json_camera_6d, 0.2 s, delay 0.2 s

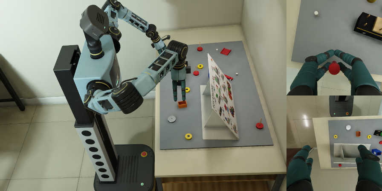R 165 -36 1402, 12 68 72, 6 -73 68, 112, tips 19 -66 131, 19 66 131, -19 66 131, -19 -66 131. L 152 -293 2137, 46 58 68, 11 72 -69, 0, tips 19 7 131, 19 -6 130, -19 -14 131, -19 15 131. Base. Camera 2213, -13 -68 -72
{"right": {"position": [0.165, -0.036, 1.402], "rotation": [-0.991, 0.042, 0.129, 0.057, -0.732, 0.679], "gripper": 0.112, "thumb": [0.019, -0.066, 0.131], "index": [0.019, 0.066, 0.131], "middle": [-0.019, 0.066, 0.131], "ring": [-0.019, -0.066, 0.131]}, "left": {"position": [0.152, -0.293, 2.137], "rotation": [0.883, -0.389, -0.264, 0.110, 0.718, -0.688], "gripper": 0.000, "thumb": [0.019, 0.007, 0.131], "index": [0.019, -0.006, 0.130], "middle": [-0.019, -0.014, 0.131], "ring": [-0.019, 0.015, 0.131]}, "base": [0.000, 0.000, 0.000]}

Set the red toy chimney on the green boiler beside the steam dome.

{"right": {"position": [0.165, -0.036, 1.402], "rotation": [-0.991, 0.042, 0.129, 0.057, -0.733, 0.678], "gripper": 0.112, "thumb": [0.019, -0.066, 0.131], "index": [0.019, 0.066, 0.131], "middle": [-0.019, 0.066, 0.131], "ring": [-0.019, -0.066, 0.131]}, "left": {"position": [0.178, -0.280, 2.036], "rotation": [0.850, -0.116, -0.513, -0.279, 0.727, -0.627], "gripper": 0.000, "thumb": [0.019, 0.005, 0.130], "index": [0.019, -0.003, 0.129], "middle": [-0.019, -0.010, 0.129], "ring": [-0.019, 0.011, 0.129]}, "base": [0.000, 0.000, 0.000]}
